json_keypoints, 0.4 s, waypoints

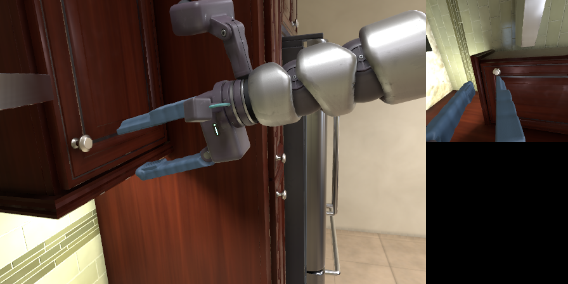R 419 480 1604, 74 63 -21, 10 20 97, 60. Camera -67 565 1684, 88 -42 -22, -44 -89 -7
{"arm": {"points": [329.9, 403.7, 1628.9, 415.2, 471.7, 1564.9, 423.2, 487.9, 1642.6]}}

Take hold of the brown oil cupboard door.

{"arm": {"points": [343.7, 434.2, 1607.6, 441.5, 502.9, 1566.2, 442.1, 503.7, 1646.0]}}
